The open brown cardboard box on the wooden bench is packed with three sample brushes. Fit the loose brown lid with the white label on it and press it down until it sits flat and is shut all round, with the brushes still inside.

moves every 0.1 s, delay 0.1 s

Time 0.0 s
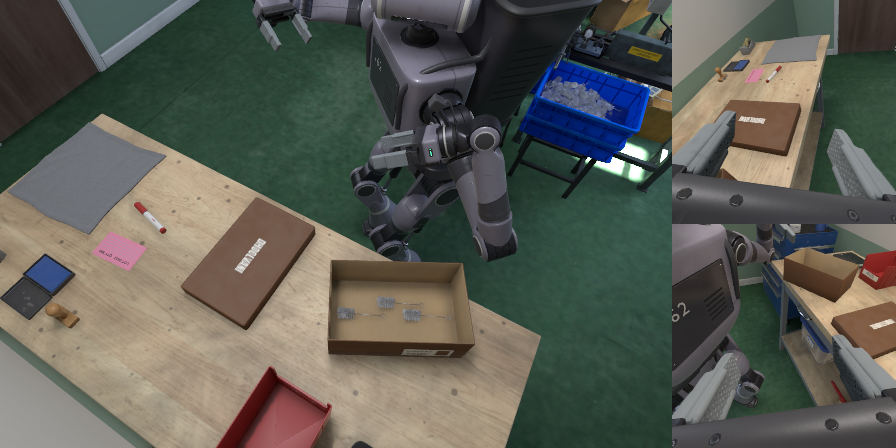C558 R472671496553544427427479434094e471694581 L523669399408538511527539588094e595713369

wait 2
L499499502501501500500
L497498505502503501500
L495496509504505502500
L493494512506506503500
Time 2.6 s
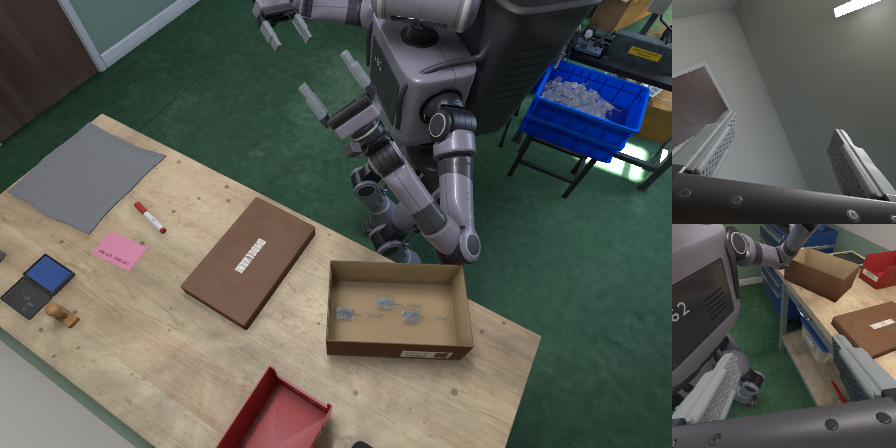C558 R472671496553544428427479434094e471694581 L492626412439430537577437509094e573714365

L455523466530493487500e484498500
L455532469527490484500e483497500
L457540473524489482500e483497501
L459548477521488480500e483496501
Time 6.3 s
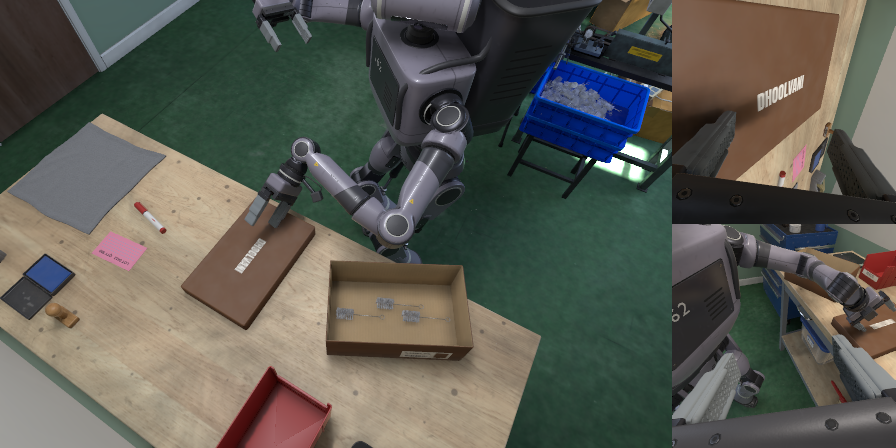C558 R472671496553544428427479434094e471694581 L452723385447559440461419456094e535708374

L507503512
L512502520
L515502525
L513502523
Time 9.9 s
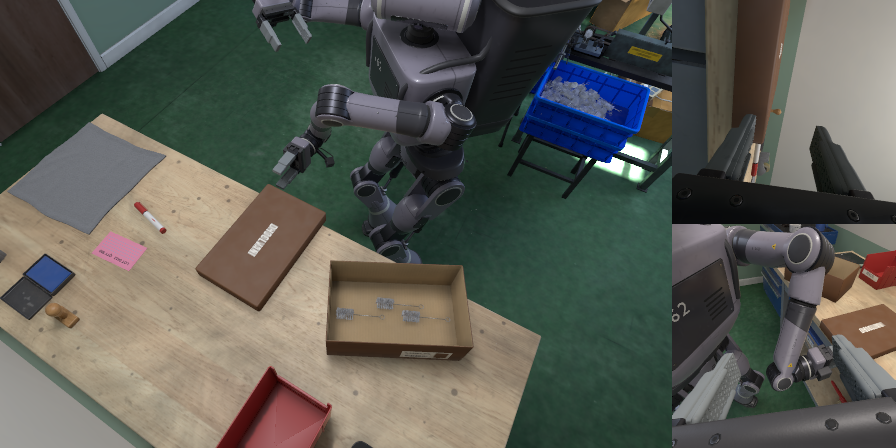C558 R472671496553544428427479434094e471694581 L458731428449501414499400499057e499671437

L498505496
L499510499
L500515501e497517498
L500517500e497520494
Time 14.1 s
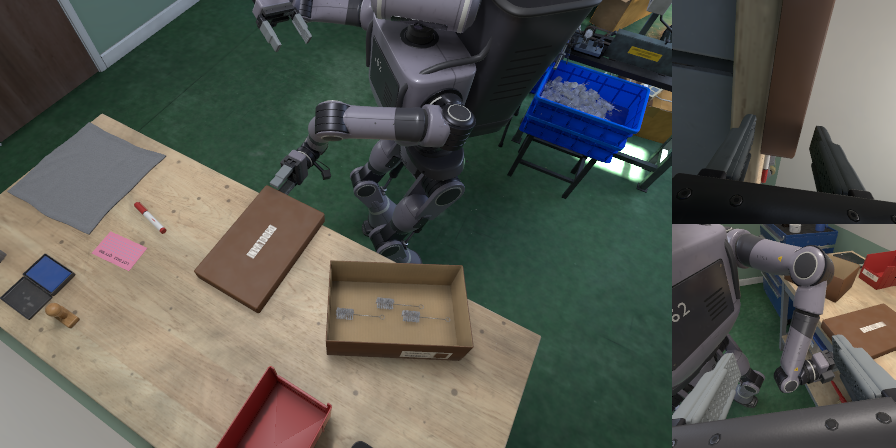C558 R472671496553544428427479434094e471694581 L456740423449501414500400499052e498679433

L500500500500500500490
L500500500500500500490
L500500500500500500490
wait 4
L499494499
L499486497
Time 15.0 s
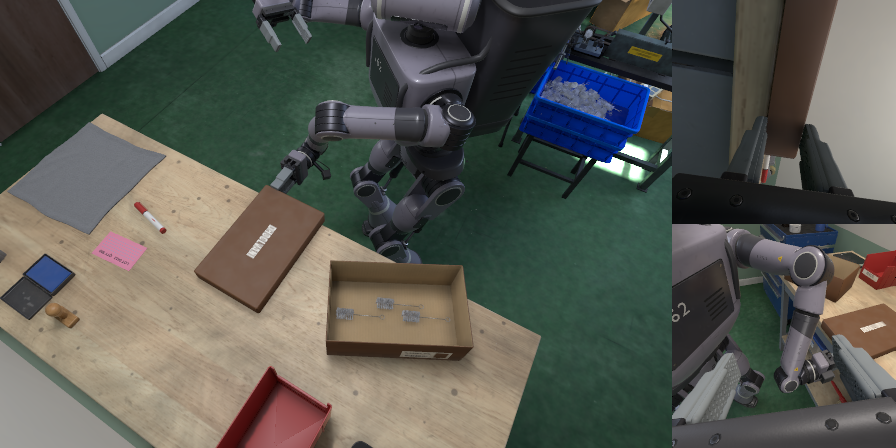C558 R472671496553544428427479434094e471694581 L456740423449501414499400499035e498679433

L498477495
L498471493
L498463490e507468490
L498458485e511461486
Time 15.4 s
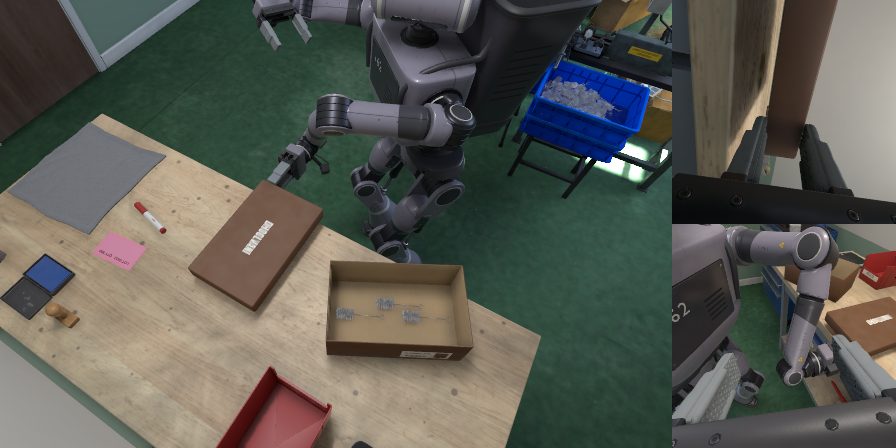C558 R472671496553544428427479434094e471694581 L455729421449502414499400498035e499672430

L502456478499502500500e516458480
L506460473499505499500e520459474
L508465468499507499500e524461470
L508470463500507500500e528468464
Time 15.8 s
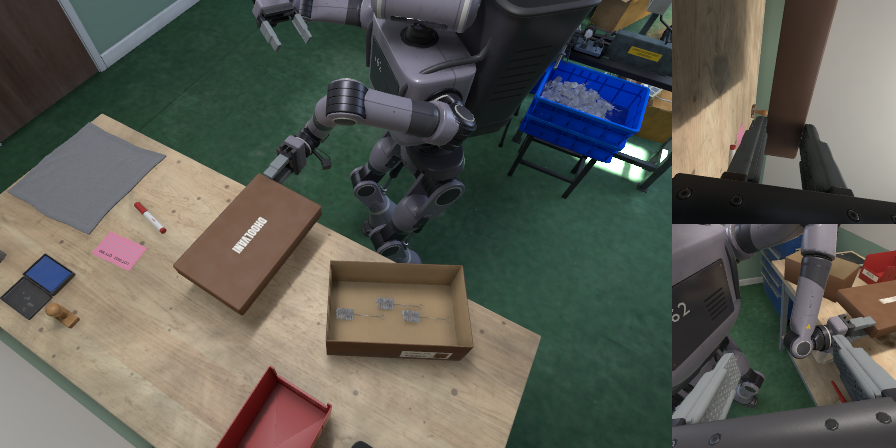C558 R472671496553544428427479434094e471694581 L456711411444502417498400499035e506654421

L509476459500507500500e532481448
L509481456499507499500e536497434
L509484455499507499500e544509427
L509487455500507500500e552518428
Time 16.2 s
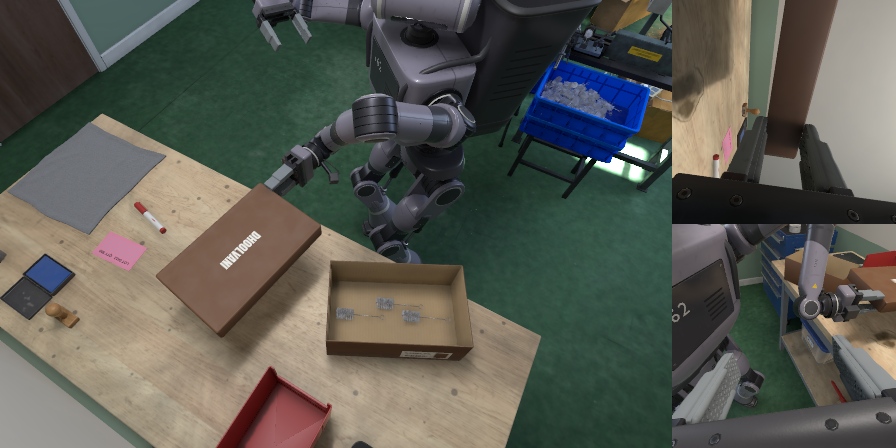C558 R472671496553544427427479434094e471694581 L460702393435502424497400499035e519645400

L510488455500507500500e562526432
L511490453500508500500e571533440
L512492453500508500500e576541451
L515493455499508500500e579547463
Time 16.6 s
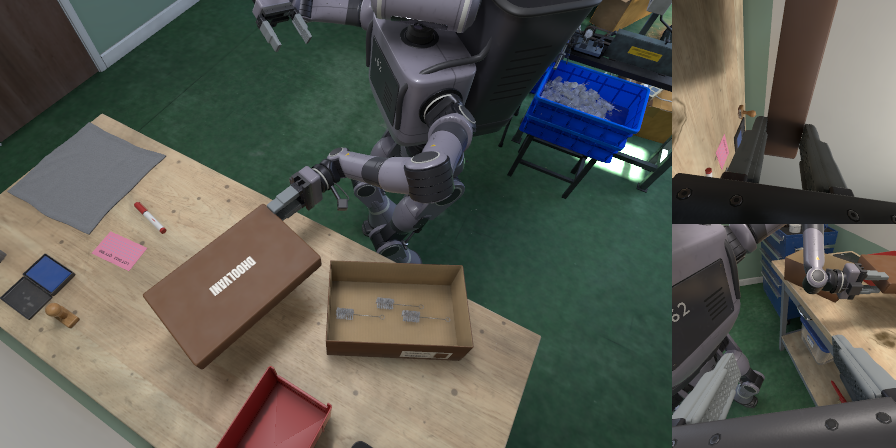C558 R472671496553544427427479434094e471695581 L464697374426503433496400499035e545656371

L519493459499508500500e581552476
L523495463500509499500e578561490
L526497468500509499500e574570502
L530497471500509500500e566568515
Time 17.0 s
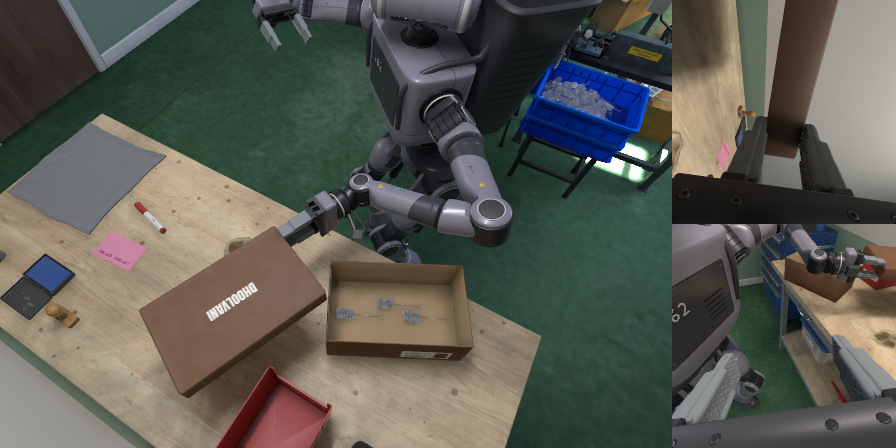C558 R472671496553544427427479434094e471695581 L472694357418504443495400500035e579678360

L535498476500509500500e558557525
L541499479500509499500
L545499485499510500500
L546499490499509500500
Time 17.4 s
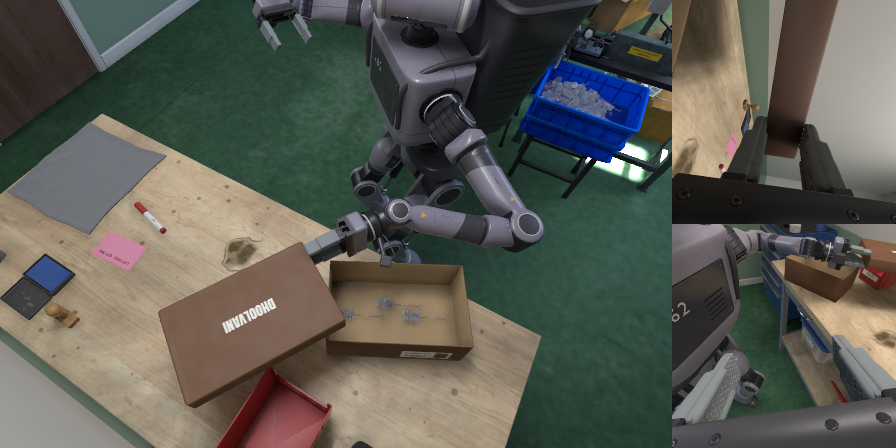C558 R472671496553544428428479434094e471694581 L488694347411505455494400500035e605702370

L546499494499508500500
L544499499500508500500
L544499502500508500500
L545500504500508500500
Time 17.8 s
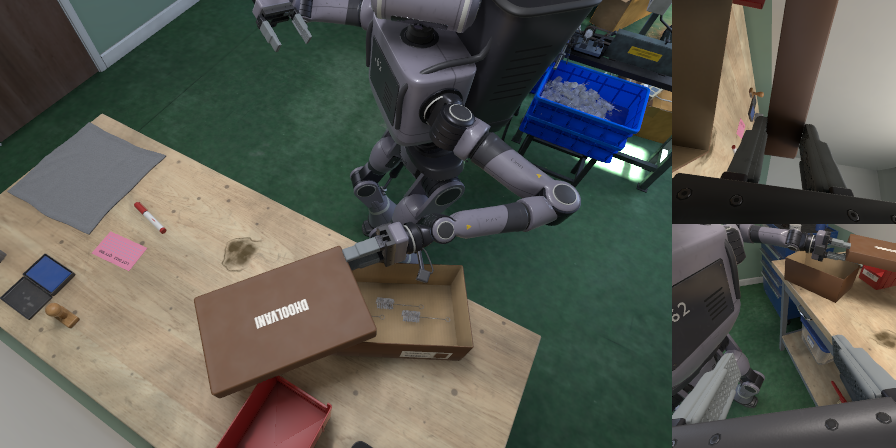C558 R472671496553544428428479434094e471694581 L508694345406505467494400502035e626695384

L547501504500508500500e521441535
L549502505500508500500e512443534
L547502505500508500500e506455529
L534503504500506499500
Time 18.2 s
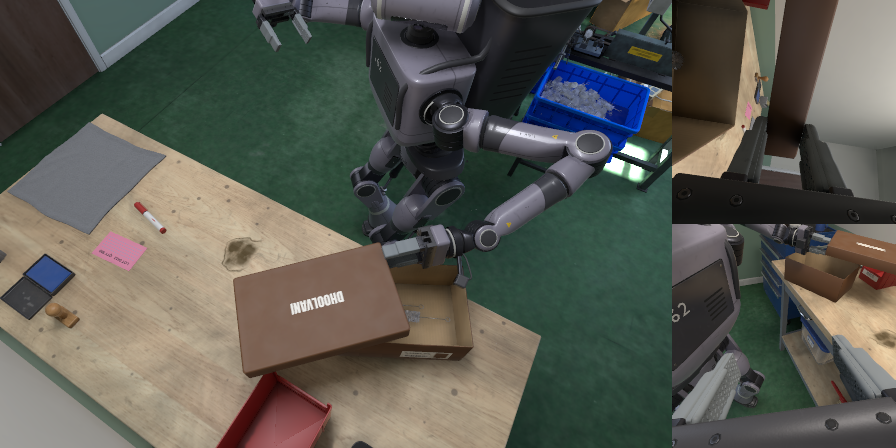C558 R472671496553544428427479434094e471695581 L528694348402506479493400504035e636670399

L522505502501504499500e498481509
L516505501501503500500e489472501
L516503502501503500500e473453494
L517502500500502500500e465449491
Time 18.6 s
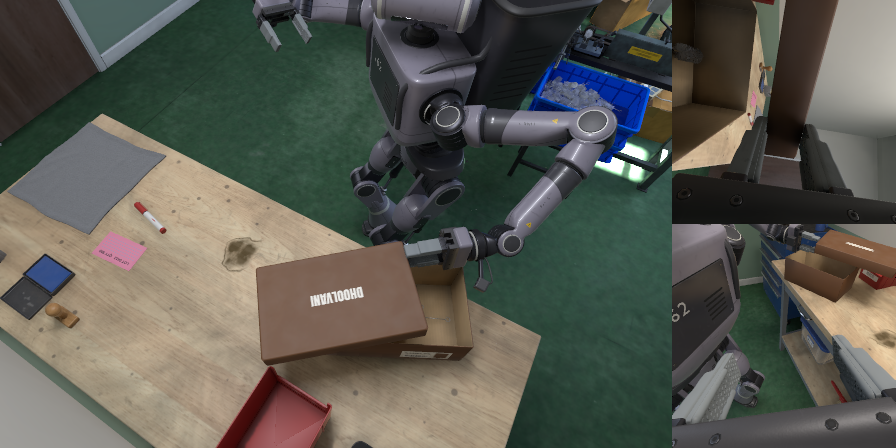C558 R472671496553544428427479434094e471695581 L538695349401507485493400503035e634658404

L519501499500502500500e468462491
L530503500500505500500e481481494
L543505500500508500500e494495497
L548508499500508500500
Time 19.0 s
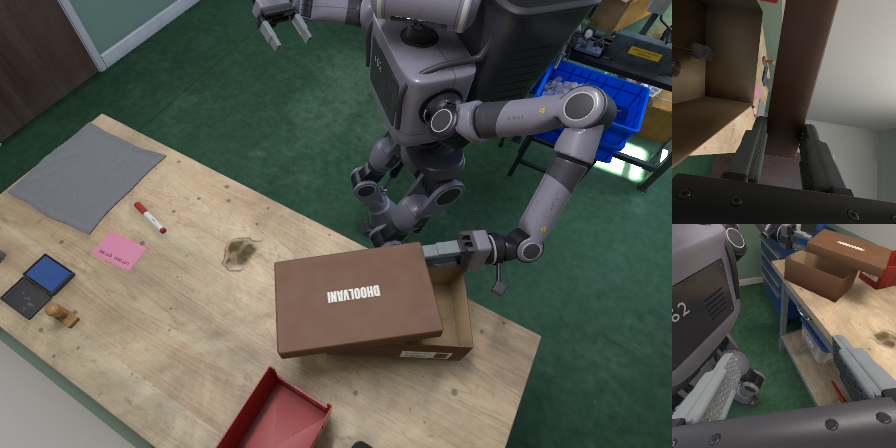C558 R471671496553544428427479434094e471694581 L549696349401507491492400504035e622641401

L547509498500508500500
L540510497500507499500
L532511498501506499500
L523510500501504500500
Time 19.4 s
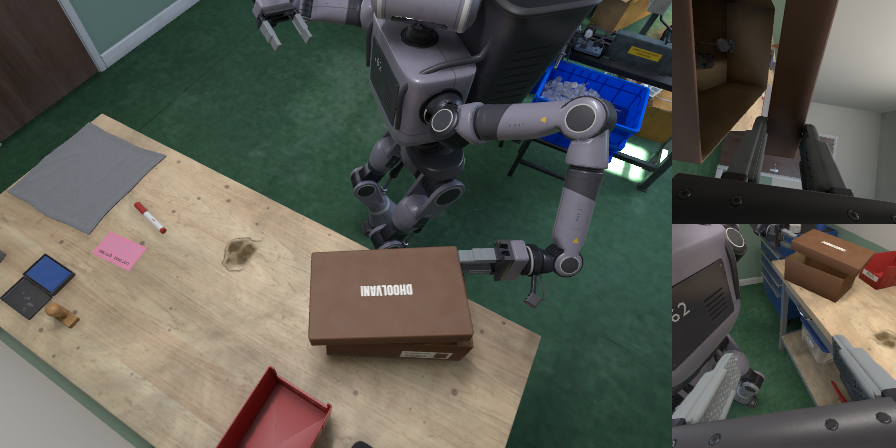C558 R472671496553544428427479434094e471694581 L567699347400508502492400505035e624644399

L515508502
L507505503
L502502501
hold
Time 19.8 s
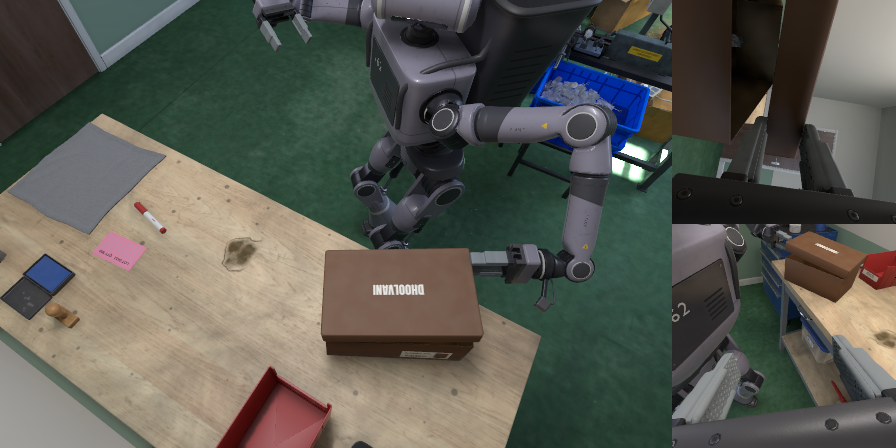C558 R472671496553544428427479434094e471694581 L573702348400508504492400505035e625648398

hold
L500504500500501501500
L500508500500502502500
L500511499
L500511499
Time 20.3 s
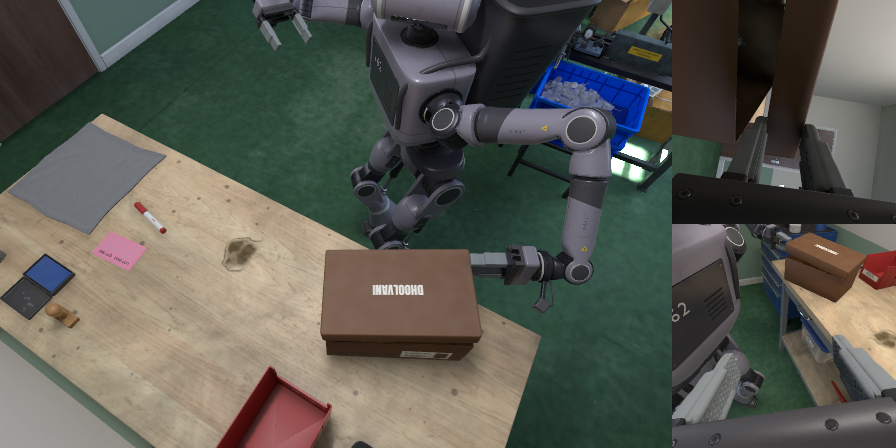C558 R472671496553544428427479434094e471694581 L573704348400507506493400505035e626650396

L501507499
L503503498
L504501497
L504501497
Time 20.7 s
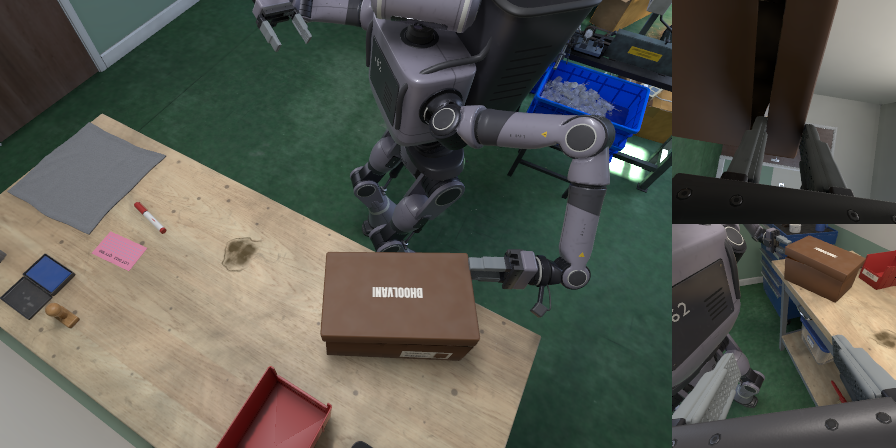C558 R472671496553544428427479434094e471694581 L574707347400506506494400505035e626652394

L503500498502499499500
L501500499503499499500
L500503500503500501500
L500507500502500502500
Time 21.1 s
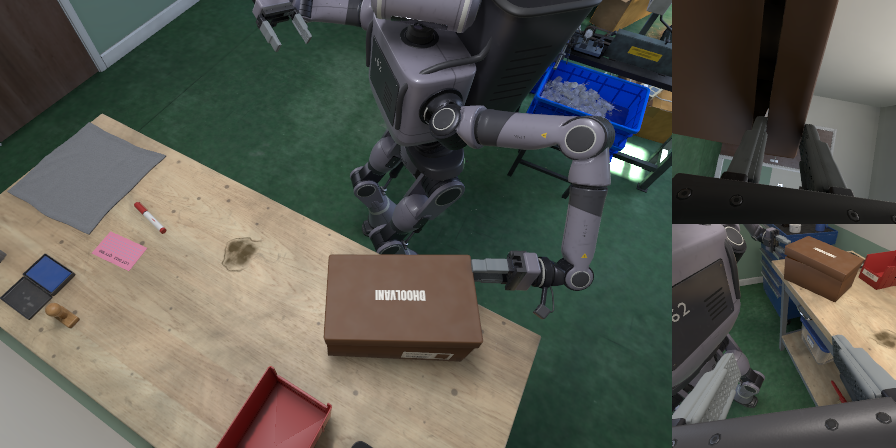C558 R472671496553544428427479434094e471694581 L575707346400507506493400503035e626652394

L501510500501500503500
L501511501500500503500
L500513501500500503500
L500515500500500503500e499512491
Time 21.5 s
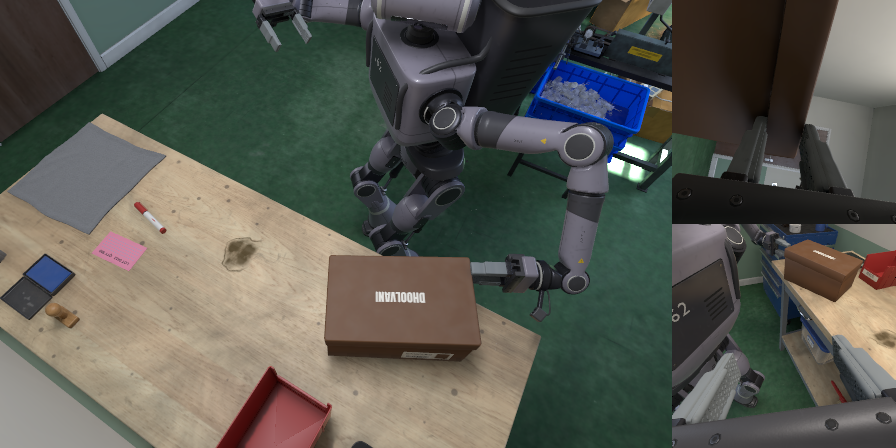C558 R472671496553544428427479434094e471694581 L575711347400504506496400501035e627656392

L500515500e499512491
L499513500500500502500
L499509500
L500505500
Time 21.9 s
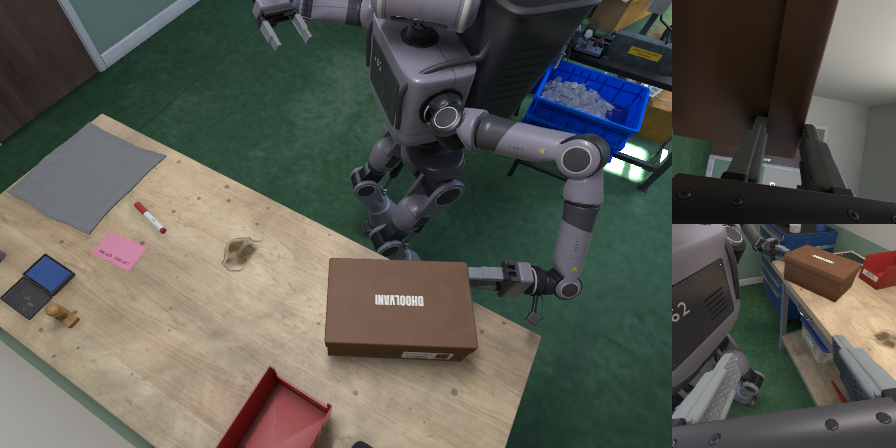C558 R472671496553544428427479434094e471694581 L575717347400500506500400500035e627661389

hold
hold
L501501500500500500521
hold
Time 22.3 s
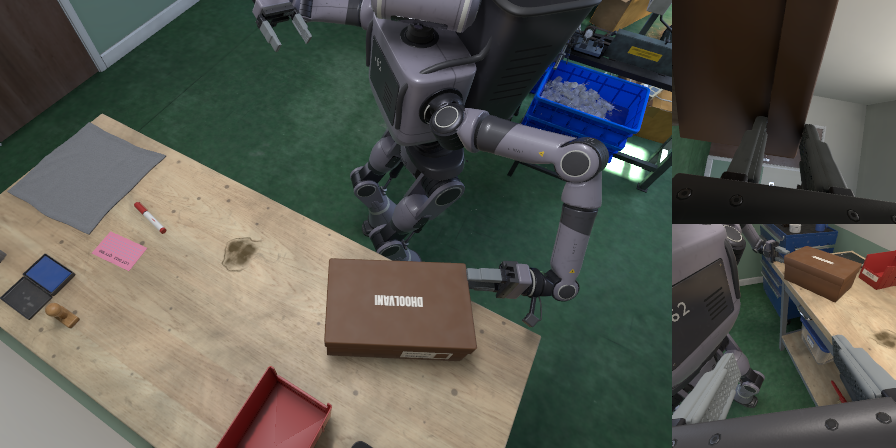C558 R472671496553544428427479434094e471694581 L575718347400499506501400501035e627663389

hold
L500500500
L501499500
L507496500
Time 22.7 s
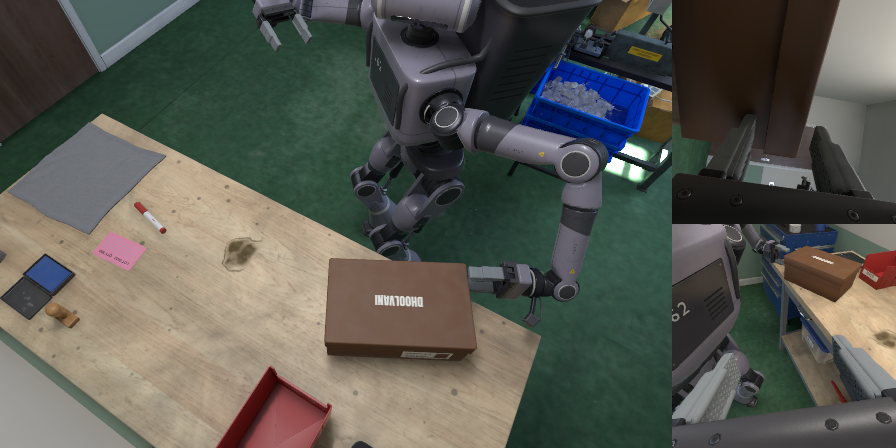C558 R472671496553544428427479434094e471694581 L575719347400499506501400501056e627663388

L514492499500500499500
L516479498500500494500
L511466498500500488500
L497461497499500485500
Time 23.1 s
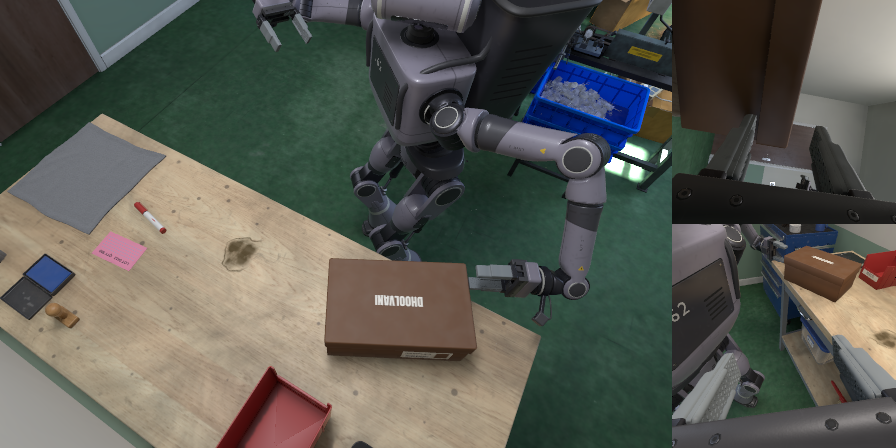C558 R472671496553544428427479434094e471694581 L580714346400503506497400501056e627659391

L483462494499499484500
L471470490499499483500
L464478488499500484500
L458486487500500485500e465472499
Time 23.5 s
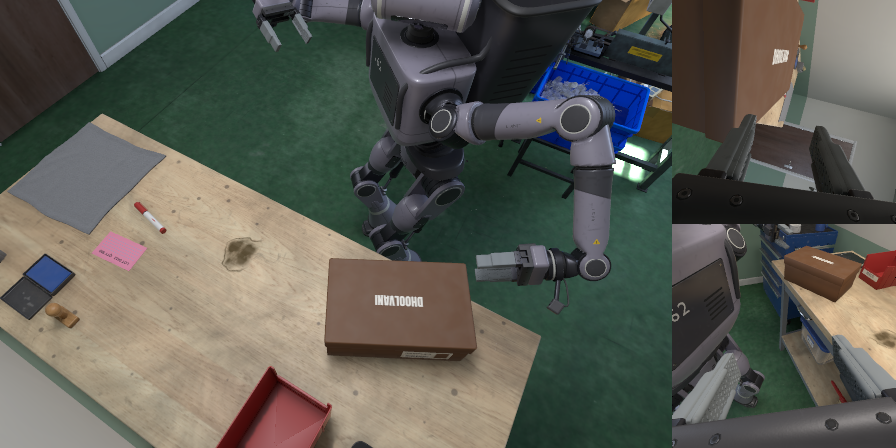C558 R472671496553544428427479434094e471694581 L574699344404527505473404502056e618640397

L455493486500499487500e464477495
L454500485499499488500
L453504485499499489500
L454510486499499491500
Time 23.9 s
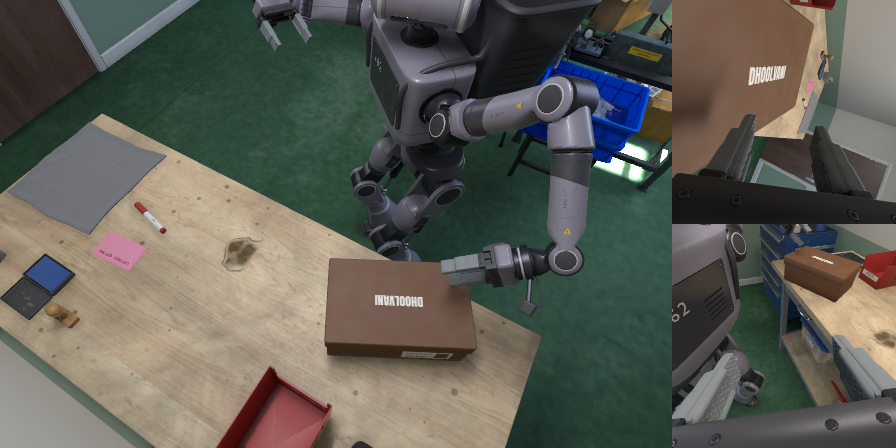C558 R472671496553544428427479434094e471694581 L555695338411546504454411502056e604630395

L456513487499500492500
L461515489500500493500e473501485
L468515491500499494500e477502487
L476514494e485504490
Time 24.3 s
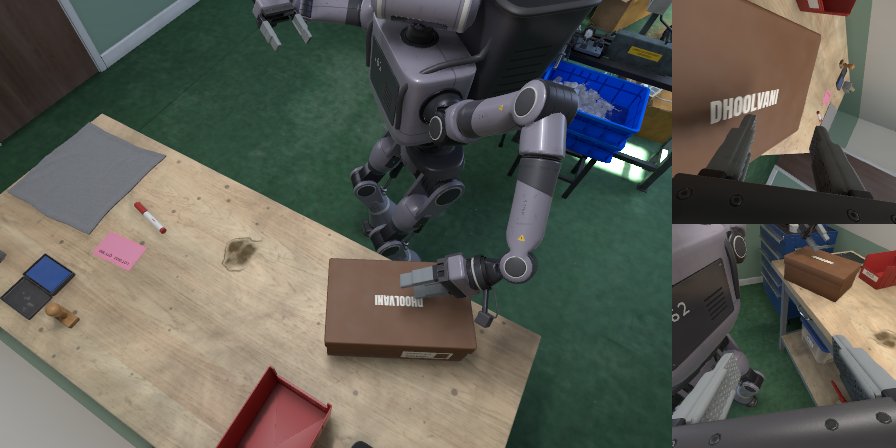C558 R472671496553544428427479434094e471694581 L536700333418557504443418503056e592629389

L484512497499500499500
L492511499
L498510500
L500510500
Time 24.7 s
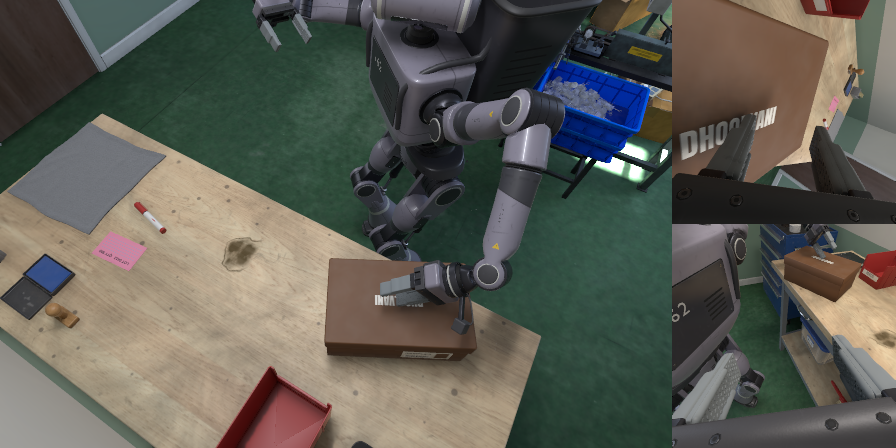C558 R472671496553544428427479434094e471694581 L528706331420560503440420503056e588631386

L500510500
L500510500
hold
hold
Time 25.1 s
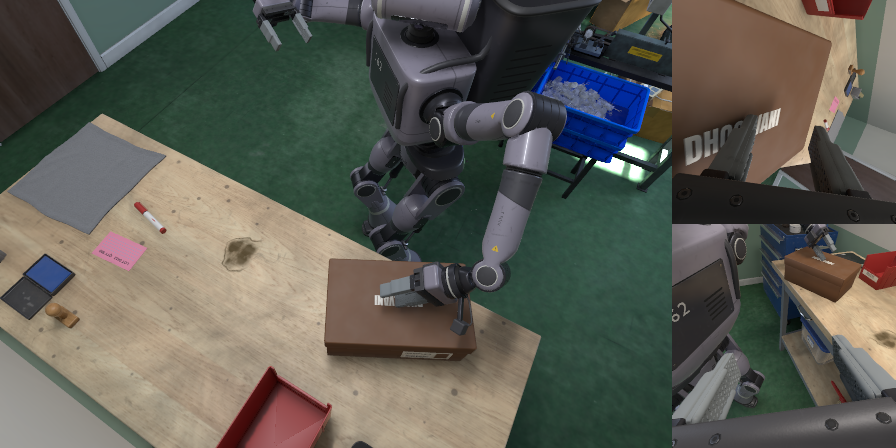C558 R472671497553544427428479434094e471694581 L528707331420559503441420504053e588632385

L499509500
L499511500
hold
L500509500
L500503500
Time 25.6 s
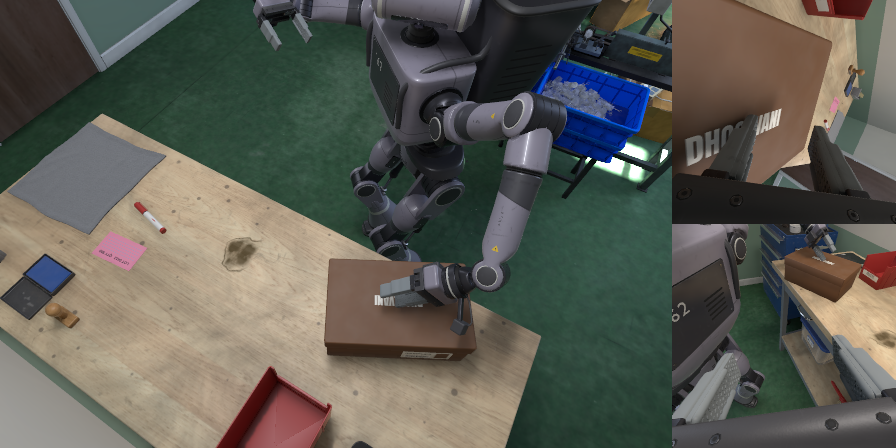C558 R472671497553544427427479434094e471695581 L528707331420559503441420504053e588632384

L502494500501500499540
L510480500501500499540
L518466501
L528462502e517488521
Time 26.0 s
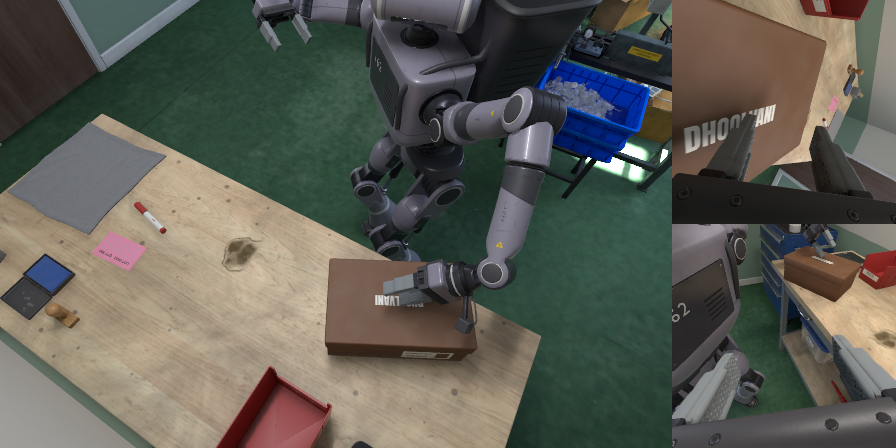C558 R472671496553544428427479434094e471695581 L531702331420560503440420503063e588630387

L536466502e534497520
L543471502e552510519
L544477502e560522517
L543482502e556529514
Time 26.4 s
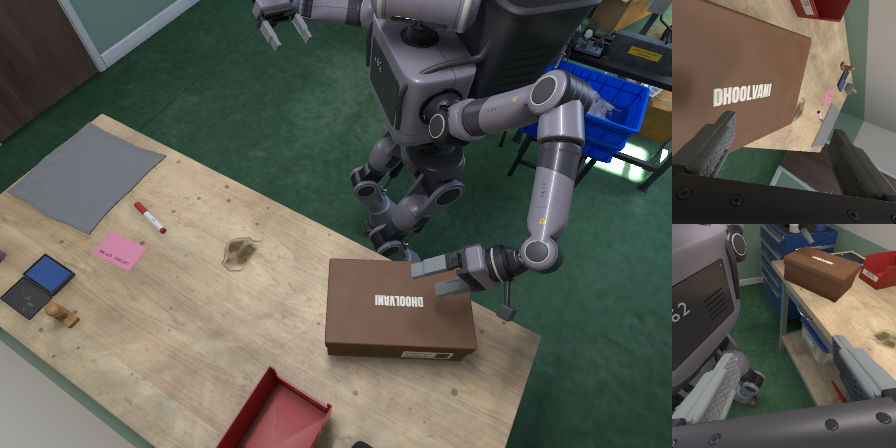C558 R472671496553544428427479434094e471694581 L547688332420560503440420503094e602629396

L541485501e547531511
L531490501e531525507
L520494501e518517504
L509497501
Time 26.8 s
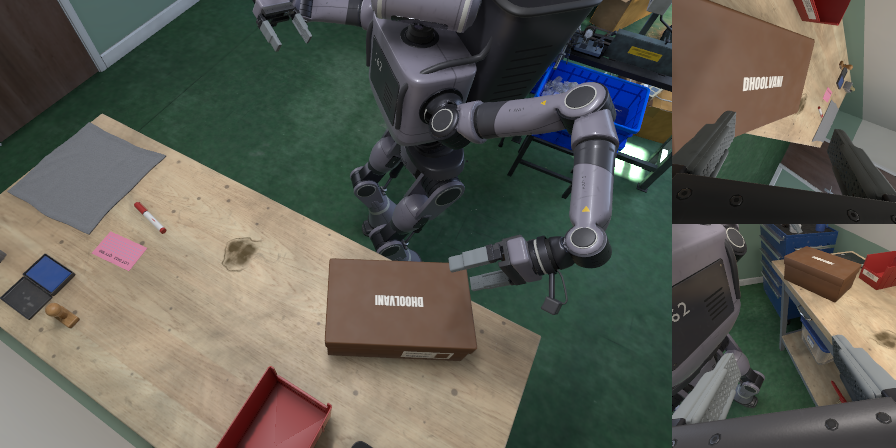C558 R472671496553544428428479434094e471694581 L562682333420560503440420503094e622640401

L503499500
hold
hold
hold
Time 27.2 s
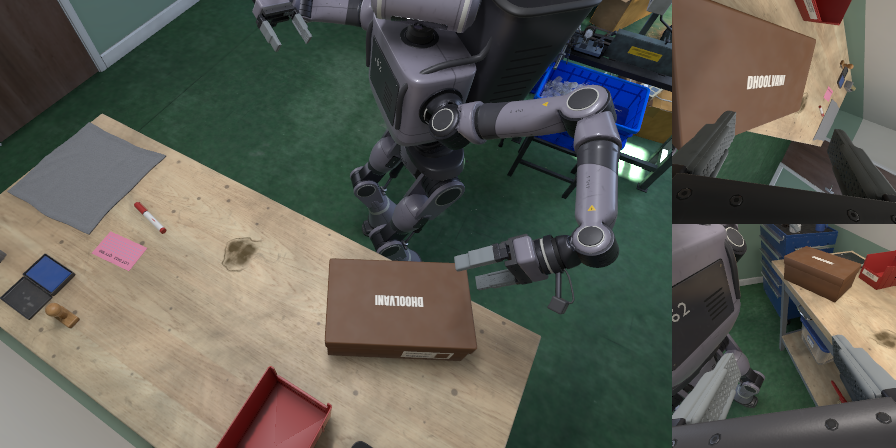C558 R472671496553544428427479434094e471694581 L564682333420560503440420503094e624642401

hold
hold
hold
hold
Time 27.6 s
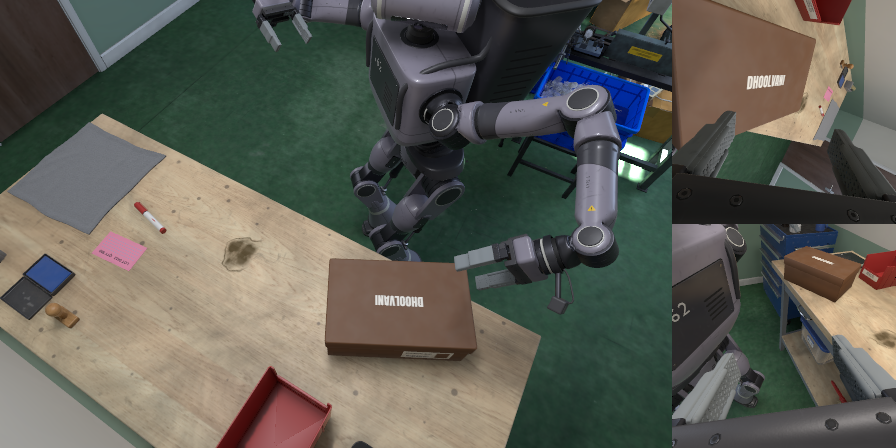C558 R472671496553544428427479434094e471694581 L564682333420560503440420503094e624642401

hold
hold
hold
hold
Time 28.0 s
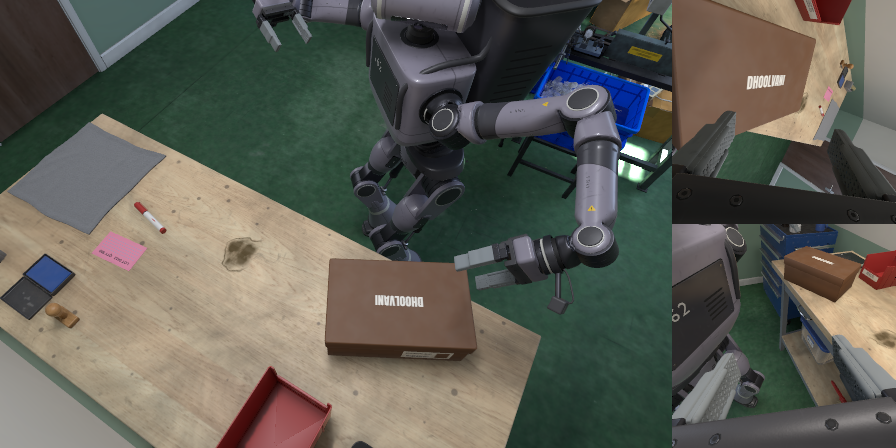C558 R472671496553544428427479434094e471694581 L564682333420560503440420503094e624642401

done
